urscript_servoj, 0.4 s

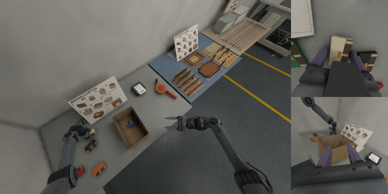R joints 6 35 -17 82 -73 28 159, 389 -144 309, 8 98 -16, 94 -2 34, 50. L joints 7 18 24 45 -25 -56 -60, 356 505 15, 0 0 -100, -81 -58 0, 76. Torso joints 746. Base. Head 0 63. Camera 223 0 1019, 45 0 -89, 0 -100 0
servoj([0.0966, 0.6193, -0.3029, 1.4271, -1.2693, 0.4943, 2.7762]) # right
rq_move(119) # right
servoj([0.1215, 0.3135, 0.4119, 0.7817, -0.4314, -0.9810, -1.0407]) # left
rq_move(50) # left
set_torso([0.746])
set_base([0.000, 0.000, 0.0000])
set_head([-0.0010, 1.1007])

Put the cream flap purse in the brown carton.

rq_move(71) # left
set_base([0.000, 0.000, 0.0005])
